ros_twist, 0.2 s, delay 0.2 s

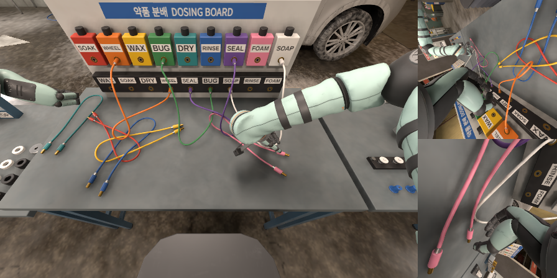R 454 -234 882, -29 -74 -60, 95 -15 -27, 20, tips 12 11 105, 16 46 91, 4 42 97. L 474 349 1076, 80 1 -60, 18 95 27, 0, tips 15 -31 91, 15 -48 92, 5 -37 63. Base. Head 0 45. Camera 155 2 1329, 59 0 -81, 0 -100 0

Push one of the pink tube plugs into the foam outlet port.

right_twist: {linear: {x: -0.027, y: -0.088, z: -0.023}, angular: {x: -0.05, y: 0.01, z: 0.00}}
right_gripper: {position: 0.023}
right_thumb: {thumb_x: 0.000, thumb_y: 0.000, thumb_z: 0.000}
right_index: {index_x: 0.000, index_y: 0.000, index_z: 0.000}
right_middle: {middle_x: 0.000, middle_y: 0.007, middle_z: 0.009}
left_twist: {linear: {x: 0.000, y: 0.000, z: 0.000}, angular: {x: 0.00, y: 0.00, z: 0.00}}
left_gripper: {position: 0.000}
left_thumb: {thumb_x: 0.000, thumb_y: 0.000, thumb_z: 0.000}
left_index: {index_x: 0.000, index_y: 0.000, index_z: 0.000}
left_middle: {middle_x: 0.000, middle_y: 0.000, middle_z: 0.000}
cmd_vel: {linear: {x: 0.000, y: 0.000}, angular: {z: 0.00}}
head: {pan: 0.00, tilt: 0.00}
